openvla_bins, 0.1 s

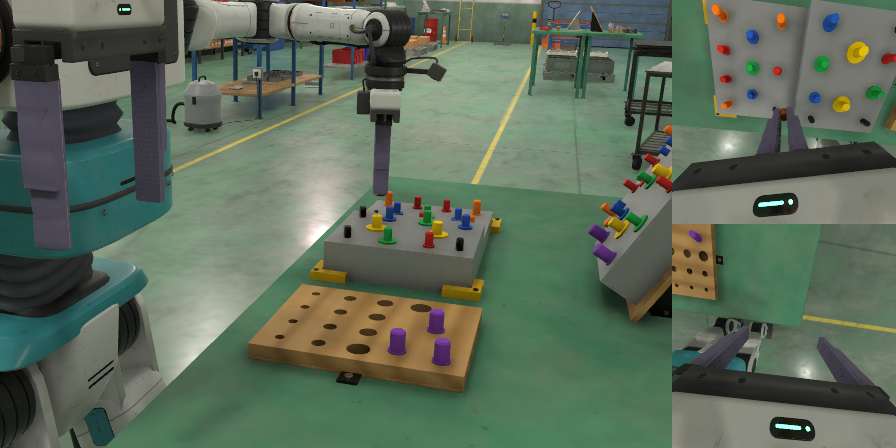R -181 -13 608, -3 96 29, -27 27 -92, 128. L 76 -65 1310, -3 96 29, -2 29 -96, 11. Base. Camera 413, 3 -96 -29

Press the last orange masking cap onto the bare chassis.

128 128 128 128 128 128 255 127 132 133 128 128 128 20 128 128 128
